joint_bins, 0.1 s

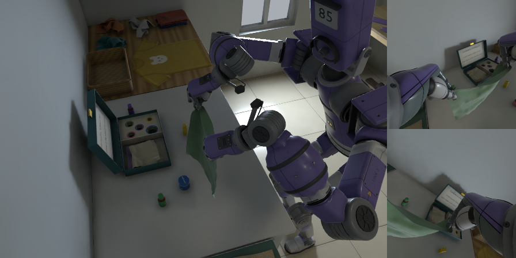R joints 124 30 -69 114 53 -115 75, 531 -94 304, 11 -16 -98, 97 -18 14, 0, tips 7 51 121, 19 38 121, 6 46 62, -11 43 56. L joints 106 47 -45 111 76 -85 54, 532 110 305, -6 -37 -93, -98 18 0, 0, tips 16 -42 126, 16 -55 126, 6 -45 63, -10 -43 56. Torso joints 369. Base. Camera 711 624 971, -15 -68 -72, -96 27 -5

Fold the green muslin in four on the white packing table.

129 128 127 127 129 127 130 0 128 128 128 128 128 128 128 128 128 128 128 128 128 128 128 128 128 128 128 0 128 128 128 128 128 128 128 128 128 128 128 128 128 128 128 128
